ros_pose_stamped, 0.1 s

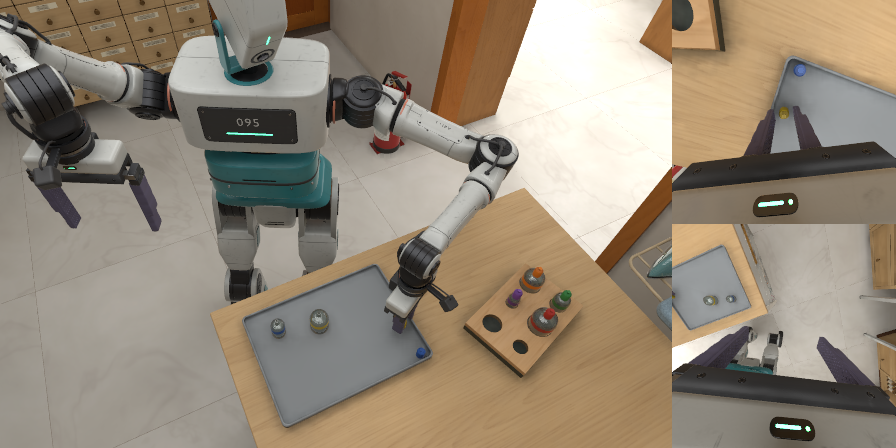R 439 -179 1230, 0 0 -100, 0 -100 0, 128. L 425 354 870, 0 0 -100, 82 -57 0, 34. Base. Camera 918 208 1871, -61 -2 -80, -4 100 1
right_pose: {position: {x: 0.4391, y: -0.1786, z: 1.2298}, orientation: {x: -1.000, y: 0.000, z: 0.000, w: 0.000}}
right_gripper: {position: 0.1280}
left_pose: {position: {x: 0.4245, y: 0.3537, z: 0.8697}, orientation: {x: -0.886, y: -0.464, z: 0.000, w: 0.002}}
left_gripper: {position: 0.0339}
base: {forward: 0.0000, left: 0.0000, turn_left: 0.000}

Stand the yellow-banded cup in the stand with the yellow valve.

right_pose: {position: {x: 0.4392, y: -0.1786, z: 1.2297}, orientation: {x: -1.000, y: 0.000, z: 0.000, w: 0.000}}
left_pose: {position: {x: 0.4244, y: 0.3546, z: 0.8694}, orientation: {x: -0.886, y: -0.464, z: 0.000, w: 0.002}}
left_gripper: {position: 0.0000}
base: {forward: -0.0001, left: 0.0000, turn_left: 0.000}
